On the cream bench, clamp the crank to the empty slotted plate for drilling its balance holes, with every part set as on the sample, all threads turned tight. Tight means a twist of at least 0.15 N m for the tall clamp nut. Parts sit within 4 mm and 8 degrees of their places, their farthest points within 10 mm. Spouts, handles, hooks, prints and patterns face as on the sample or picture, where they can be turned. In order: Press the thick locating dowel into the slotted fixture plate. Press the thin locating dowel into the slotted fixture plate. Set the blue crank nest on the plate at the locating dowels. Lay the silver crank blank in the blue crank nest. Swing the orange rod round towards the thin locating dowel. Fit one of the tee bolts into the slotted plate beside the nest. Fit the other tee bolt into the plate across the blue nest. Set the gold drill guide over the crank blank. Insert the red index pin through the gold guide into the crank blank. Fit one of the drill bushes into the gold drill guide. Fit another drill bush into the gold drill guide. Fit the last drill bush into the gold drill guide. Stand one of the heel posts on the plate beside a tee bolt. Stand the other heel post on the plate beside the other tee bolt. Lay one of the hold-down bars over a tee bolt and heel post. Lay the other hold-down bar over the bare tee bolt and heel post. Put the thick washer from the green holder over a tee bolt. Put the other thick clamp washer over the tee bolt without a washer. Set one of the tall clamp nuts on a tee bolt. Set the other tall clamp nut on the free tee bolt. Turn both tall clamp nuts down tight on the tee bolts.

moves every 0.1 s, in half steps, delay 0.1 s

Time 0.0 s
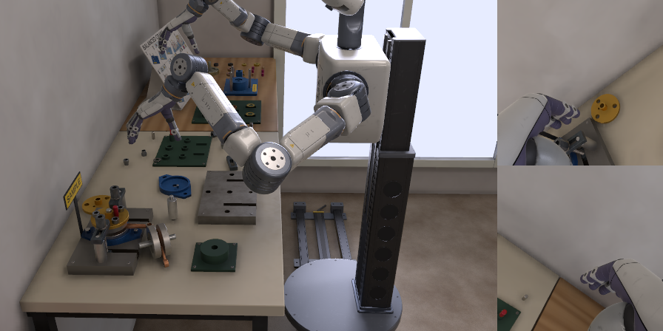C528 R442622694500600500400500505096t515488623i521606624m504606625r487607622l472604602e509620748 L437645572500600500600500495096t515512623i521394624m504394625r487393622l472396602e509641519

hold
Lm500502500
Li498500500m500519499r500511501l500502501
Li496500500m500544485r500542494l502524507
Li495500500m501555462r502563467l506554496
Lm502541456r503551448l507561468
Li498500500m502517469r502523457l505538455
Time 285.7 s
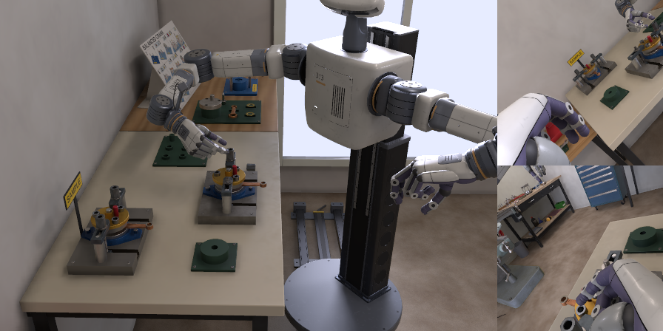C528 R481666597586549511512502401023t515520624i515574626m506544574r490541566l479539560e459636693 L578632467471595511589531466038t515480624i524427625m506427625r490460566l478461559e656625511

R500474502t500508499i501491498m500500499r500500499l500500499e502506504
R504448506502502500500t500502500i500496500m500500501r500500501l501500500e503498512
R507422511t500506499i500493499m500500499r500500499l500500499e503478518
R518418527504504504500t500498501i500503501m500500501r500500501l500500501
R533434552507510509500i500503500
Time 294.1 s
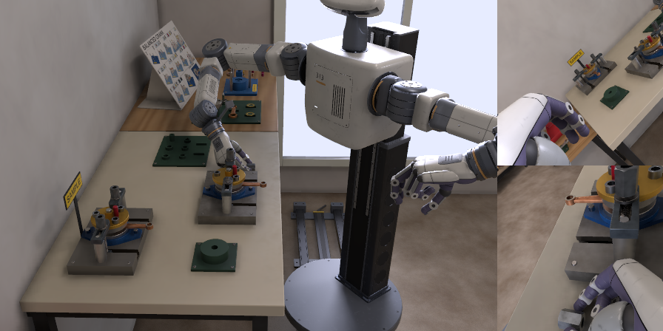C528 R499698626572569510493522403009t515530625i516564625m506544575r490540566l479539560e474636723 L578632467471595511589531466038t515480624i524427625m506427625r490460566l478461559e656625511

Rt500506498i500494498m500500498r500500498l500500498
Rt500510497i501490497m500500497r500500497
Rt500511497m500500497r500500497l501500497
Rt501511497m500500497r500500497
Rm500500497r500500497l501500497
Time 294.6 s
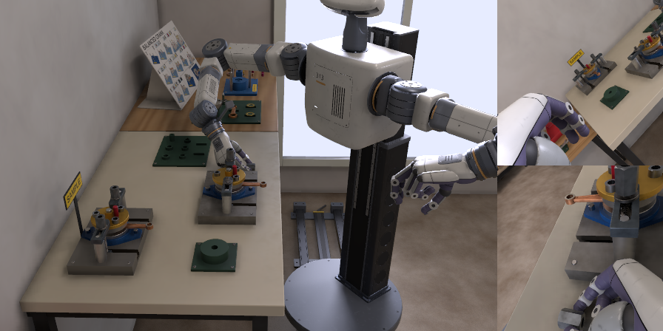C528 R499698626572569511493522403007t515531624i515562625m507544571r490540563l479539557e474636723 L578632467471595511589531466038t515480624i524427625m506427625r490460566l478461559e656625511

Rm500500497r500500497
R500500502m500500497r500500497l500500498
R500496502m500500497r500500497l500500498
R500480500
R500456498500498500500t501507498i501494498m500500497r500501498l500501498
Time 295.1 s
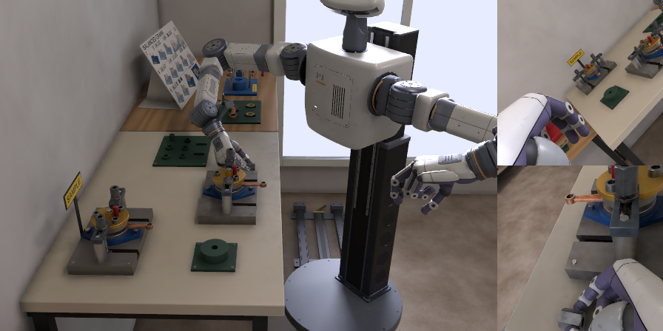C528 R499697626572569511493523403007t515531624i515562625m507544567r491540559l479539554e474636723 L578632467471595511589531466038t515480624i524427625m506427625r490460566l478461559e656625511

R500430496500498502500t500504499i500497499e502474506
R500408496500496504500i501496499m500500499r499502500l500501500
R500394494500496504500t501506499i501494499l500501500
R498388494500496504500t501507498i501493498r499502500
R498386494500496502500t501508498i501492498m500501499r500501499l500501499
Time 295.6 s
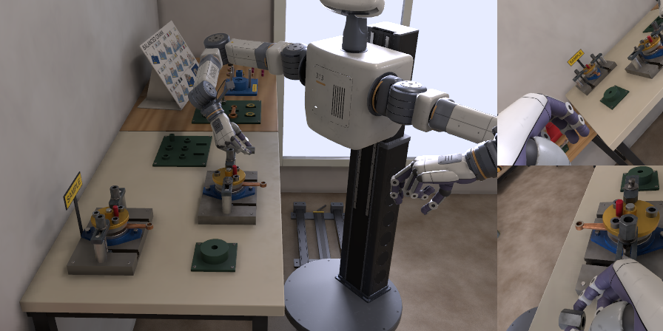C528 R499676625569571512495522403007t515531624i516563625m507544565r490542558l479541553e474629725 L578632467471595511589531466038t515480624i524427625m506427625r490460566l478461559e656625511

R498386494500494502500t501509498i501491498r500501498
R501390490500492504500t501510497i501490497
R499398484497488508500m500500499l500500499e478472470
R498420474493480516500t502511497i502489497e469470454
R495450462488470525500
